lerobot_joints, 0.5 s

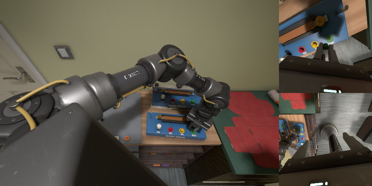R joints 154 42 -119 129 -75 45 -152, 371 -291 1365, 0 0 -100, -61 -79 0, 110. L joints 85 -5 -118 69 -63 6 -16, 537 11 952, -1 0 -100, -3 -100 0, 19. Torso joints 900. Head 40 49. Camera 111 48 1594, 51 42 -75, 64 -77 0
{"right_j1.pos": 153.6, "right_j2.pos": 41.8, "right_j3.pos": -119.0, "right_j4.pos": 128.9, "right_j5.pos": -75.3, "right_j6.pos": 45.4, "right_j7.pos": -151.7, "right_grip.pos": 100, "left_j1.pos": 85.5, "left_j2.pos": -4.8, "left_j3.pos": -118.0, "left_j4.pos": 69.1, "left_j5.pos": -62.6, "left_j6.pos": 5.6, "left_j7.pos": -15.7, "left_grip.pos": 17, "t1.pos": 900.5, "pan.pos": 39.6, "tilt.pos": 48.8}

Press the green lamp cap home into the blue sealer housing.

{"right_j1.pos": 153.6, "right_j2.pos": 42.0, "right_j3.pos": -119.1, "right_j4.pos": 128.9, "right_j5.pos": -75.3, "right_j6.pos": 45.3, "right_j7.pos": -151.8, "right_grip.pos": 100, "left_j1.pos": 82.6, "left_j2.pos": -9.1, "left_j3.pos": -121.0, "left_j4.pos": 60.1, "left_j5.pos": -60.2, "left_j6.pos": 7.6, "left_j7.pos": -22.0, "left_grip.pos": 12, "t1.pos": 900.5, "pan.pos": 39.5, "tilt.pos": 48.8}
